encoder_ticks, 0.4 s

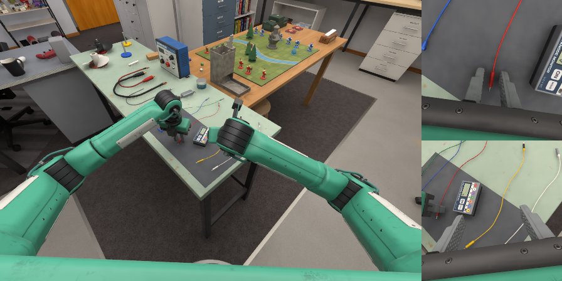R joints 48 20 -61 120 -164 100 68, 569 -25 121, 68 9 -72, 4 -100 -8, 85. L joints 53 29 -56 91 -127 95 35, 644 155 13, 13 -4 -99, -23 -97 1, 24. Torso joints 605. Camera 134 3 591, 66 2 -75, 4 -100 0
2597,2280,1352,3417,186,3180,2819,85,2649,2374,1406,3087,602,3134,2449,24,605

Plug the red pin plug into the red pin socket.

2597,2280,1352,3416,187,3179,2818,85,2648,2372,1404,3085,598,3132,2454,0,605
